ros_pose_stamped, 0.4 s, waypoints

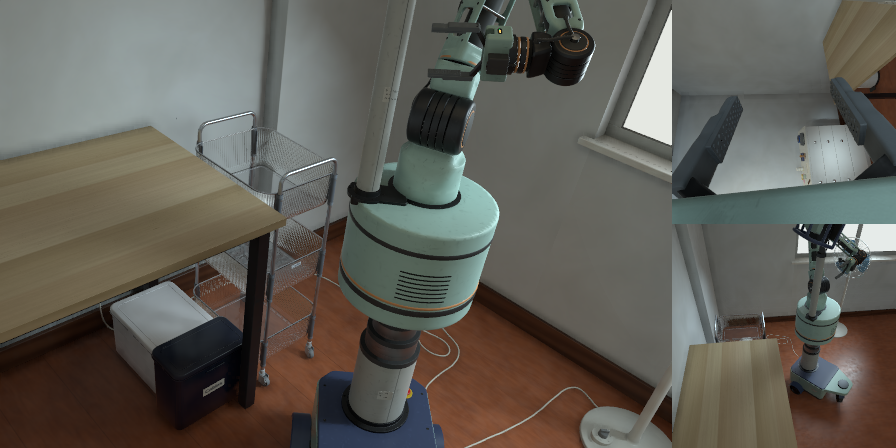R -128 78 1315, 14 98 -13, 22 -16 -96, 80. Camera -1249 315 1636, 84 -8 -53, -1 -99 13
pose: {position: {x: -0.1281, y: 0.0778, z: 1.3154}, orientation: {x: -0.750, y: -0.036, z: -0.127, w: 0.648}}
gripper: {position: 0.0800}

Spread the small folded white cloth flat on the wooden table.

pose: {position: {x: -0.0552, y: -0.0168, z: 1.3053}, orientation: {x: -0.728, y: 0.027, z: -0.050, w: 0.683}}
